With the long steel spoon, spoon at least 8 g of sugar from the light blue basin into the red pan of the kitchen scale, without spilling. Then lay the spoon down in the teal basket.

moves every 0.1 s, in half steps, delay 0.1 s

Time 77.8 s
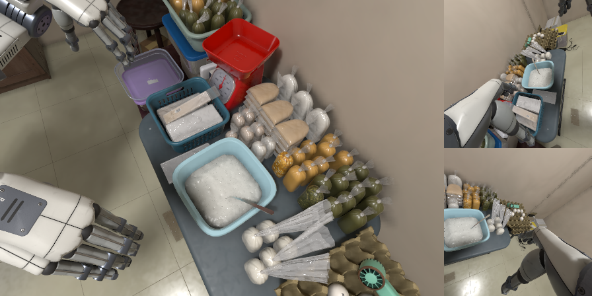C561 R464583264500600500596500471096t515488623i521606624m504606625r487607622l472604602e401554218 L446582347500600501404500529096t515512623i521394624m504394625r487393622l472396602e394587383

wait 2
Li501500500r500511501l500502501
Li502500500m501500500r500542494l502524507
Lm502500500r502564467l506554496
Li502500500r503552448l507562468
Lr502525456l504538454
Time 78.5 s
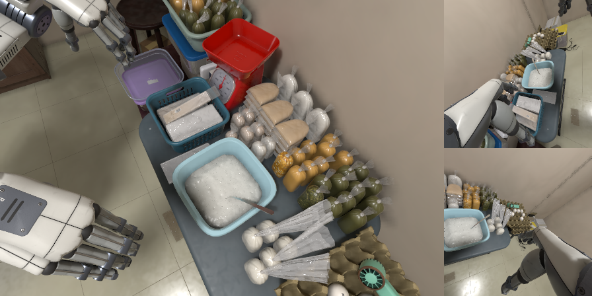C561 R464583264500600500596500471096t515488623i521606624m504606625r487607622l472604602e401554218 L446582347500600501404500529096t515512623i523395624m505394625r488436614l474422609e394587383

Ll502512462
Lr500500495l500500484
Lt500499500i500501500m500501500r500499495l501500494
R500492500 Lt500488501i500515501m500512500
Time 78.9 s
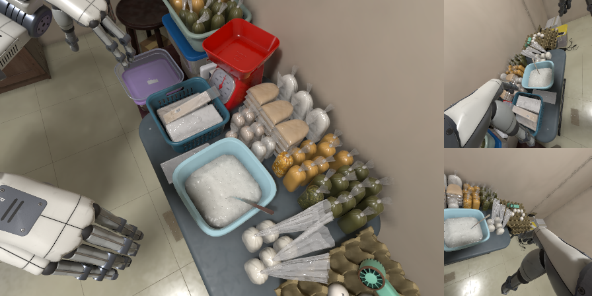C561 R464583264500600500596500471096t515488623i521606624m504606625r487607622l472604602e401554218 L446582347500600501404500529096t515512623i524395624m506394625r490461570l479461562e394587383

R500480500
R500458500 Lt500486501i500513500m500512500
R500438500e483468529 Lt500487500i500511500m500512500
R499440502e479468532 Lt500487500i500512500m500512500
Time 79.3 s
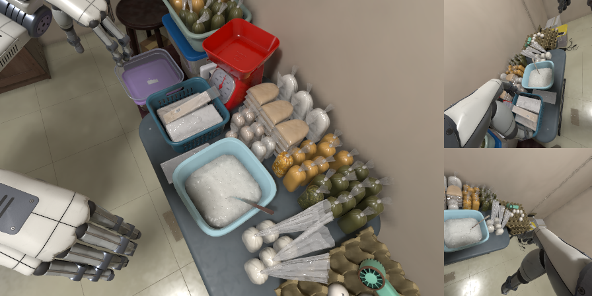C561 R465578264499600500596500471096t515488623i521606624m504606625r487607622l472604602e400552220 L446582347500600501404500529077t515500624i524410625m506406625r490460567l479461559e394587383

R499454502 Lt500487500i500512500m500512500
R500474500 Lt500488500i500512500m500512500
Lt500490500i500512500m500512500
Lt500491500i500512500m500512500
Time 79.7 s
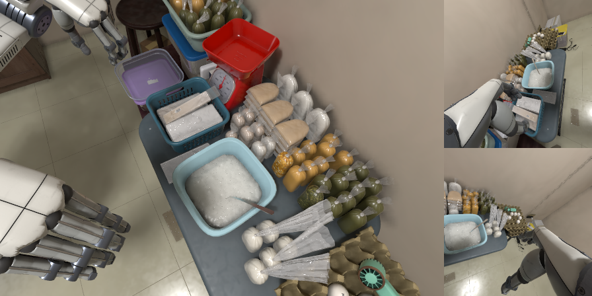C561 R464568264500600500596500471096t515488623i521606624m504606625r487607622l472604602e397547226 L446582347500600501404500529047t515484624i524424625m506421625r490460567l479461559e394587383

Lt500491500i500505500m500511500
Lt500492500i500504500m500505500
Lt500497500i500502500m500504500
L502502501498498499500i500501500m500501500
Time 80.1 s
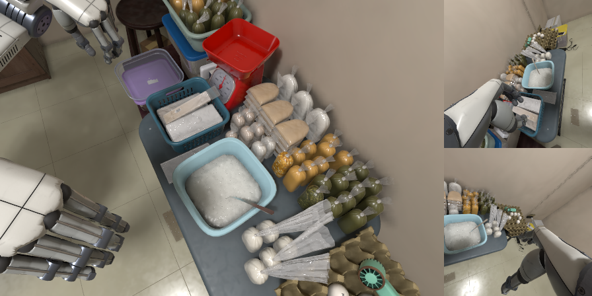C561 R464568264500600500596500471096t515488623i521606624m504606625r487607622l472604602e397547226 L446582347500600501404500529024t515473625i524434626m506434625r490460567l479461559e394587383

L506504505496494500500t500494499i499504499m500505499r500500499
L513508514490488502500t500498500i500501500m501501500
L520512522483480503500t500493498i500503499m500503499
L528520525478472504500t500501500i500499500m500499500
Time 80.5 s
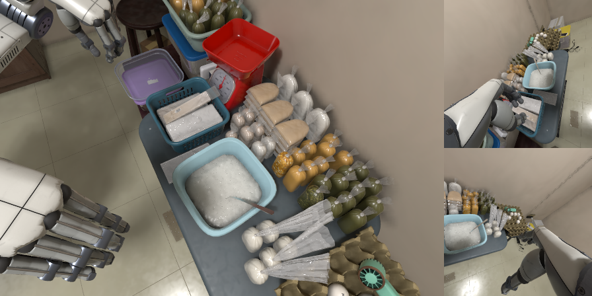C561 R464568264500600500596500471096t515488623i521606624m504606625r487607622l472604602e397547226 L448582348500600497403501524017t515469624i523438625m506437625r490460566l479461559e394588383

L535526529473468504500e509538496
L543534531470464507500e515546492
L549544527466460510500e517550489
L556552522465458511500e519552485
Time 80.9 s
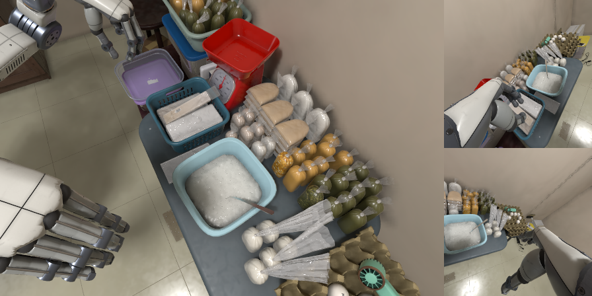C561 R464568264500600500596500471096t515488623i521606624m504606625r487607622l472604602e397547226 L455588354499597476400499500018t515470624i523437625m506437625r490460566l479461559e396596382

L564560515462458512500e527554478
L572566501463458515500e538552470
L578570484467460517500e547550461
L583568466470462519500e553544453
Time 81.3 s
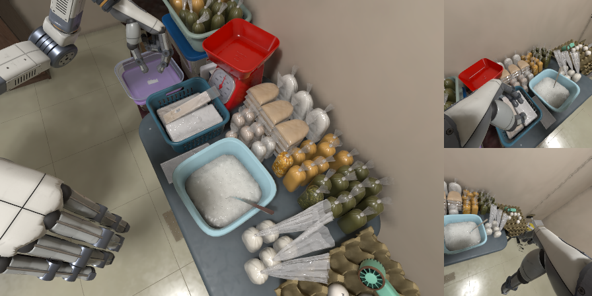C561 R464568264500600500596500471096t515488623i521606624m504606625r487607622l472604602e397547226 L469600356501586449406484471018t515470624i523437625m506436625r490460566l479461559e402607378

L585564449475464519500e559534447
L585554431480468517500e561522442
L586542416486470515500e563514433
L580528406492474512500
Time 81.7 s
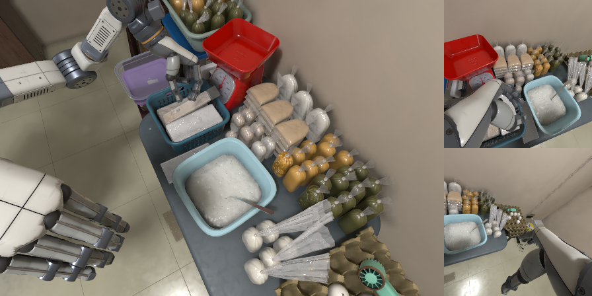C561 R464568264500600500596500471096t515488623i521606624m504606625r487607622l472604602e397547226 L488614345506575434420464452018t515470624i523437625m506436625r490460566l479461559e415615366

L572512400499478506500
L563498399506480501500
L554486404511484497500e545474438
L542478414514488494500e536468447
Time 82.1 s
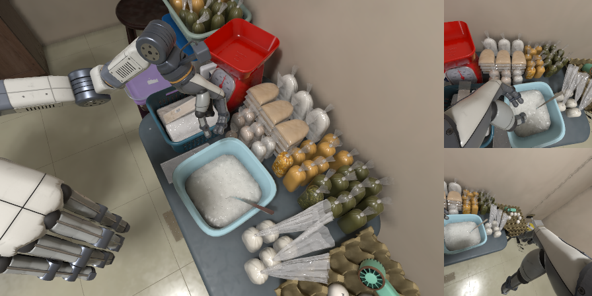C561 R464568264500600500596500471096t515488623i521606624m504606625r487607622l472604602e397547226 L505617324513574434432458440018t515470624i523437625m506436625r490460566l479461559e428613350

L535472419516490490500e531468448
L527468430517494489500e525468455
L520466443515494488500e520470461
L516466452513494488500e516472465
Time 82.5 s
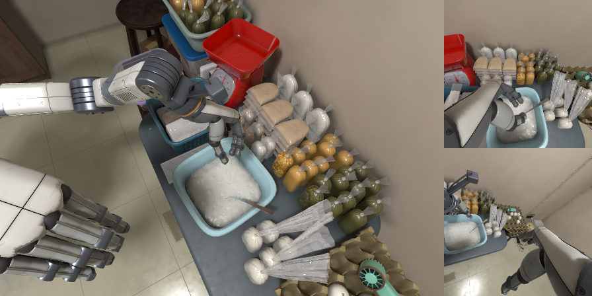C561 R464568264500600500596500471096t515488623i521606624m504606625r487607622l472604602e397547226 L513612307522580445435470430018t515470624i523437625m506436625r490460566l479461559e435606338

L512472463510496489500
L509478473507498490500
L506488485505498494500
L501494494
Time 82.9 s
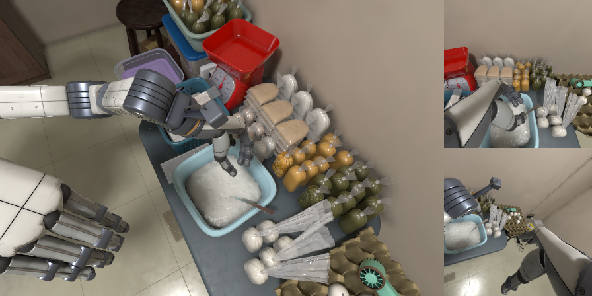C561 R464568264500600500596500471096t515488623i521606624m504606625r487607622l472604602e397547226 L516606298530583452436481426018t515470624i523437625m506436625r490460566l479461559e438601332

hold
hold
L500502500
L500514500
L500528500
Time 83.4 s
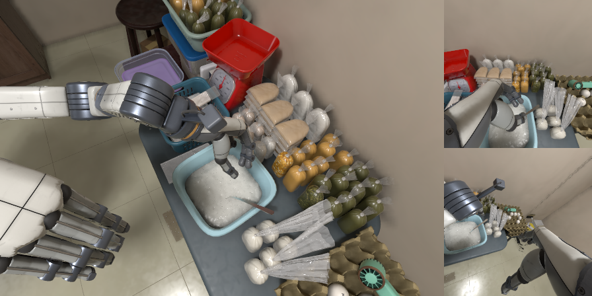C561 R464568264500600500596500471096t515488623i521606624m504606625r487607622l472604602e397547226 L517605298531583454436483425018t515470624i523437625m506436625r490460566l479461559e438601331

L500552500
L500572500
L500588500e483544520
L498592499
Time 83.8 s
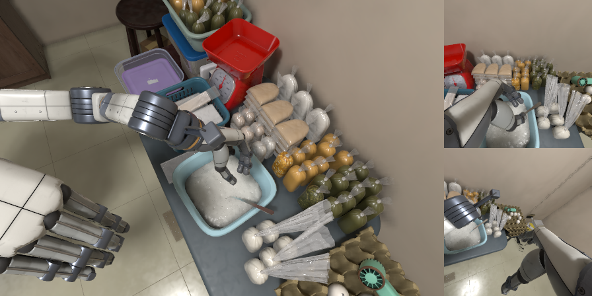C561 R464568264500600500596500471096t515488623i521606624m504606625r487607622l472604602e397547226 L517616298531583454436483425018t515470624i523437625m506436625r490460566l479461559e436608333

L498588499499500502500
L500580500
L500560500
L498536499
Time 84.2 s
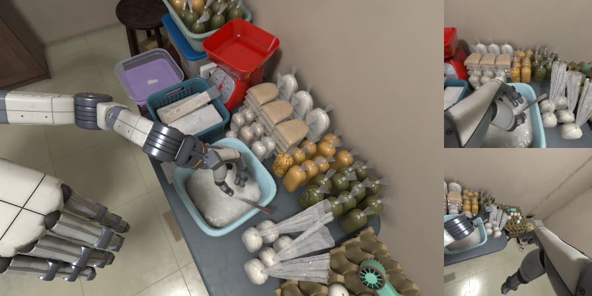C561 R464568264500600500596500471096t515488623i521606624m504606625r487607622l472604602e397547226 L517635298531583454436482425018t515470624i523437625m506436625r490460566l479461559e432617336

L498516499
hold
hold
hold
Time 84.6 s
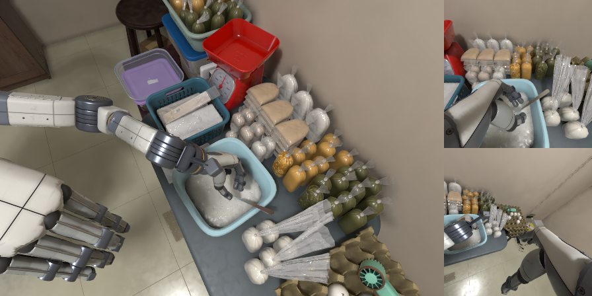C561 R464568264500600500596500471096t515488623i521606624m504606625r487607622l472604602e397547226 L517640298531583454436482425018t515470624i523437625m506436625r490460566l479461559e431619336

L505506503
L512518504498498499500
L519532503
L524542501500496500500
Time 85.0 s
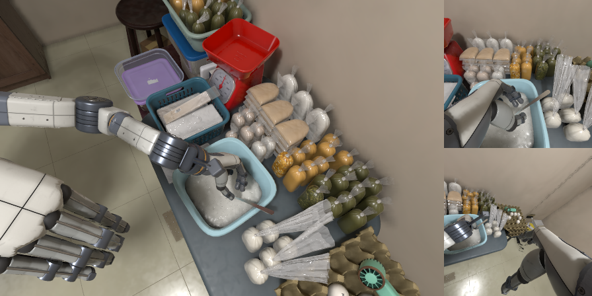C561 R464568264500600500596500471096t515488623i521606624m504606625r487607622l472604602e397547226 L518643298532583453437482425018t515470624i523437625m506436625r490460566l479461559e431619336

L525542499
L522540496501498498500
L516532490
L513526488t500496500i500504500m500504500
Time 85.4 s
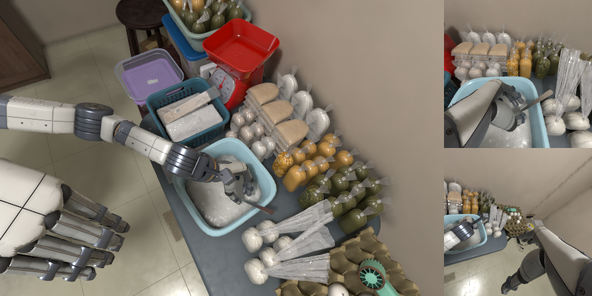C561 R464568264500600500596500471096t515488623i521606624m504606625r487607622l472604602e397547226 L523652297533583454438482424018t515470624i523437625m506436625r490460566l479461559e432620331

L510520489
L506516492500498500500m500504500
L503510495t500496500i500504500m500504500
hold
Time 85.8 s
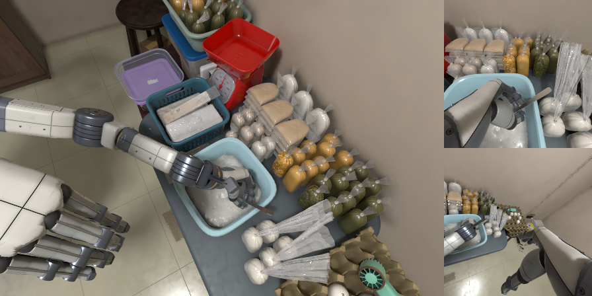C561 R464568264500600500596500471096t515488623i521606624m504606625r487607622l472604602e397547226 L525656295533583454438482423011t515466624i523440625m506441625r490460566l479461559e432621327

L500500500t500501500i500499500m501500500
Lt500497499i500501499m500502499r500499499l500499499
Lr500500497l500499498
Li500502500r500500497l500500498
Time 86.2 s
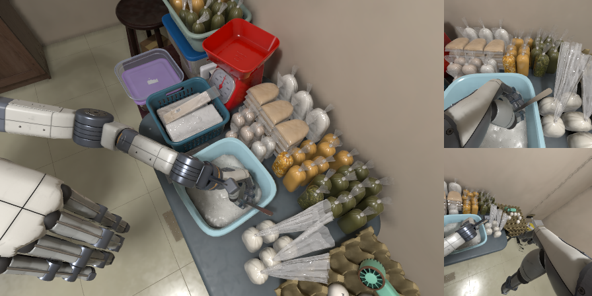C561 R464568264500600500596500471096t515488623i521606624m504606625r487607622l472604602e397547226 L525656295533583454438482423007t515464624i523442625m506443625r490460565l479461559e432621327

Lr500500497l500500498
Ll500500498
Lr500499498
hold
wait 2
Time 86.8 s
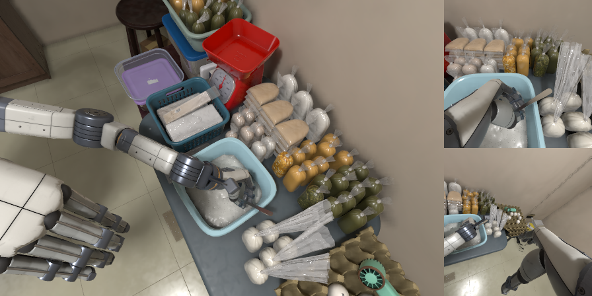C561 R464568264500600500596500471096t515488623i521606624m504606625r487607622l472604602e397547226 L525656295533583454438482423006t515464624i524443625m506443625r490459561l478460556e432621327

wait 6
Lm500501500
hold
hold
Li500502499
hold
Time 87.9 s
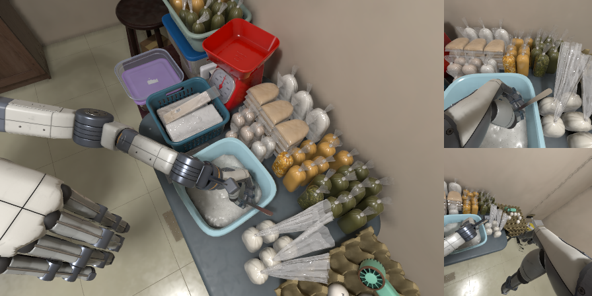C561 R464568264500600500596500471096t515488623i521606624m504606625r487607622l472604602e397547226 L525656295533583454438482423006t515464624i524443625m506443625r490459561l478460556e432621327

hold
hold
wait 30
Lt501495499i499502500m500502499
Lt502489496i499505498m500506497r500500499l501499499
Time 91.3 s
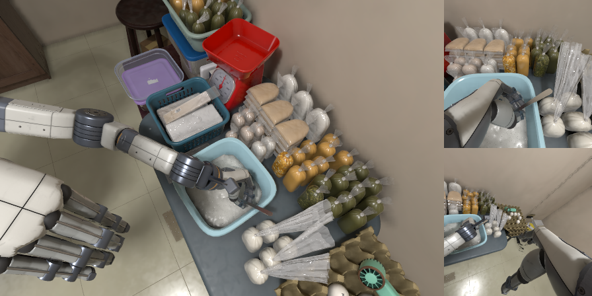C561 R464568264500600500596500471096t515488623i521606624m504606625r487607622l472604602e397547226 L525656295533583454438482423006t515464624i524443625m506443625r490459561l478460556e432621327

Lt503481493i498509497m499509496r500499498l501499498
Lt503480492i498510496m499510495r500500497
Li498510496r500499497l500499498
Ll500500498
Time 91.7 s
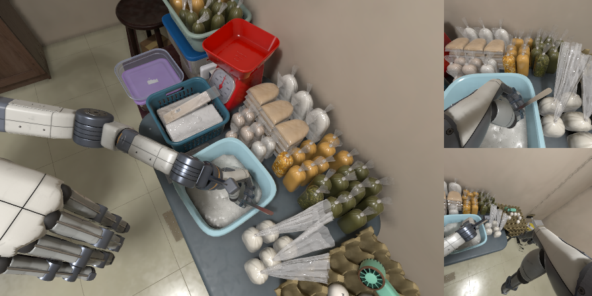C561 R464568264500600500596500471096t515488623i521606624m504606625r487607622l472604602e397547226 L525656295533583454438482423003t516462623i523444625m506444625r490459559l479459554e432621327

Lr500499498l500499498
Lt502481493
hold
L504498497r499499499
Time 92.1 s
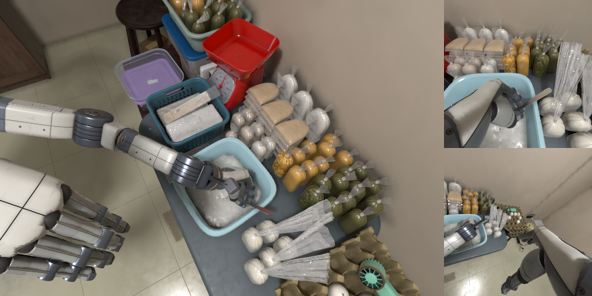C561 R464568264500600500596500471096t515488623i521606624m504606625r487607622l472604602e397547226 L525656295533583454438482423003t515462623i523444625m506444624r490458557l478458551e432621327

L507494495
L511490492
L513490491
L513486491503498499500
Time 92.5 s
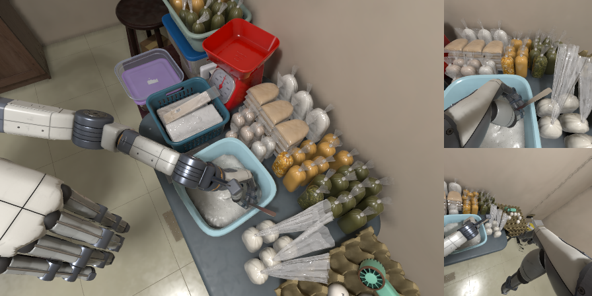C561 R464568264500600500596500471096t515488623i521606624m504606625r487607622l472604602e397547226 L527655294533583454438482423003t515462624i523444625m506444624r490457556l478458551e433619325

L509486491507496499500
L505484491513498500500
L504482488517502502500
L500484487520508506500
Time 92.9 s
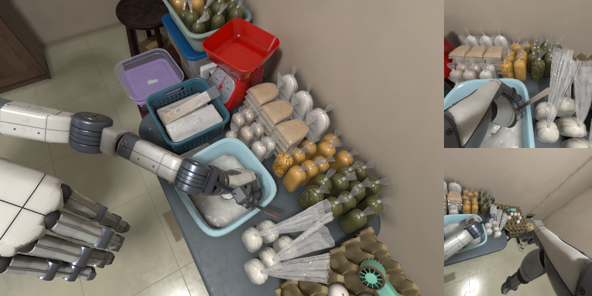C561 R464568264500600500596500471096t515488623i521606624m504606625r487607622l472604602e397547226 L529652293533586461440487421003t515462624i523444625m506444624r490457556l478458551e435616320

L498486486523514507500
L496488487521520508500
L491490487519522507500
L490490488517524506500
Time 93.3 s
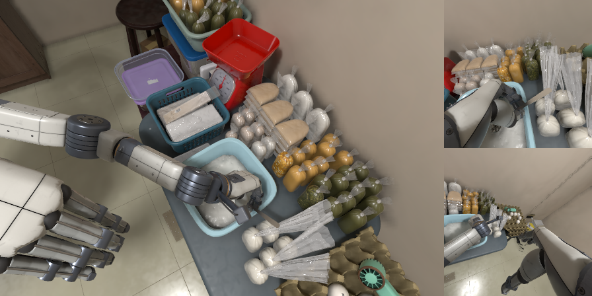C561 R464568264500600500596500471096t515488623i521606624m504606625r487607622l472604602e397547226 L528649290524593471431495428003t515462624i523444625m506444625r490457556l478458551e437611315

L490490488514526507500
L489490490514526507500
L487490491515526506500
L487490491514526507500
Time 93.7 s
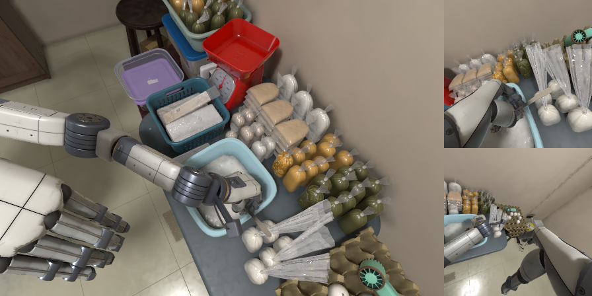C561 R464568264500600500596500471096t515488623i521606624m504606625r487607622l472604602e397547226 L525647288514597479418499442003t515462624i523444625m506444625r490457556l478458551e437609315

L487492491514528507500
L487492491514528507500
L483492494512526506500
L487492495511520505500
